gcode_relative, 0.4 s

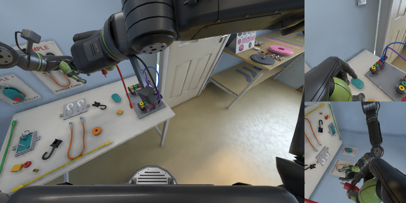R 369 150 1223, 75 26 -61, -33 94 0, 3, tips 17 33 124, 16 58 126, 7 45 63, -10 43 55, -22 41 50. L 475 302 1112, 6 -50 -86, -100 -9 -1, 22, tips 15 -21 124, 15 -73 125, 6 -43 74, -10 -40 66, -22 -39 60. Base. Head 0 50. Camera 98 1 1390, 64 0 -77, 0 -100 0

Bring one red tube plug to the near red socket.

T1 G91 G1 X0.0 Y1.1 Z-0.2 A0.0 B0.0 C0.0 S0.0
T2 G91 G1 X0.0 Y1.0 Z-0.3 A0.0 B0.0 C0.0 S21.7
M100 (base) -6.2 -3.0 -1.4
